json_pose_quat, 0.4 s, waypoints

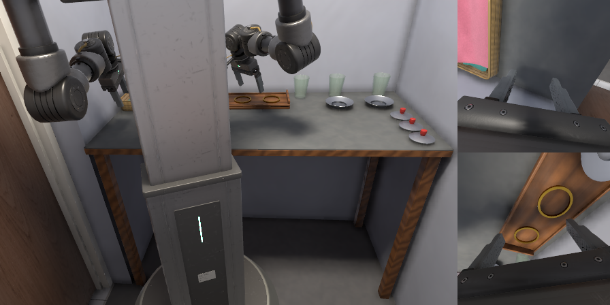R 435 -343 89, 13 -31 -94, 92 40 0, 110. L 397 149 132, 32 -13 -94, -88 34 -34, 61. Base. Camera -698 55 511, 83 -21 -52, -28 -96 -5
{"right": {"position": [0.435, -0.343, 0.089], "rotation": [0.141, 0.539, 0.825, -0.094], "gripper": 0.110}, "left": {"position": [0.397, 0.149, 0.132], "rotation": [0.097, -0.556, 0.813, -0.144], "gripper": 0.061}, "base": [0.000, 0.000, 0.000]}

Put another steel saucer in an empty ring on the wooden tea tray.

{"right": {"position": [0.357, -0.485, 0.087], "rotation": [0.145, 0.542, 0.822, -0.099]}}
